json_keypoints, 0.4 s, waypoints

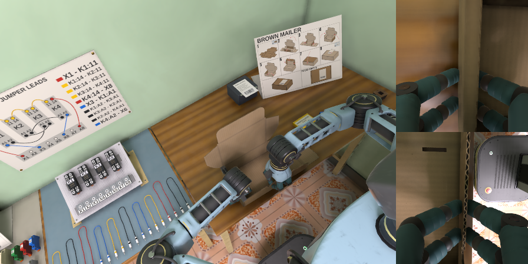R 340 -33 56, -3 0 -100, -100 1 3, 0, tips 19 -5 129, 19 8 130, -19 6 130, -19 -6 129. L 397 111 25, 19 -8 -98, -4 -100 8, 5, tips 19 12 127, 19 -9 128, -19 -9 128, -19 11 127. Base. Camera 105 280 888, 59 -18 -79, -50 -85 -18
{"right": {"points": [344.2, -32.8, 175.7, 350.2, -32.6, 55.4, 330.3, -32.4, 56.1], "thumb": [18.8, -4.9, 129.2], "index": [18.6, 7.6, 130.2], "middle": [-18.6, 6.4, 129.9], "ring": [-18.6, -6.1, 129.5]}, "left": {"points": [374.7, 121.0, 142.1, 396.8, 98.6, 25.7, 397.8, 123.2, 23.7], "thumb": [18.7, 12.2, 126.7], "index": [18.6, -8.6, 127.6], "middle": [-18.6, -9.4, 128.3], "ring": [-18.6, 11.0, 126.7]}, "base": [0.0, 0.0, 0.000]}

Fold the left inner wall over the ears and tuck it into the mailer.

{"right": {"points": [344.7, -32.4, 168.4, 351.0, -32.0, 48.1, 330.4, -31.7, 48.8], "thumb": [18.7, 13.7, 118.9], "index": [18.6, -20.9, 112.0], "middle": [-18.6, -21.0, 111.9], "ring": [-18.6, 19.9, 112.5]}, "left": {"points": [375.7, 123.8, 142.4, 397.8, 103.0, 25.9, 398.7, 122.9, 24.2], "thumb": [18.7, 6.2, 124.7], "index": [18.6, 11.8, 115.7], "middle": [-18.6, 12.4, 115.1], "ring": [-18.6, -3.0, 120.7]}, "base": [0.0, -0.1, 0.000]}
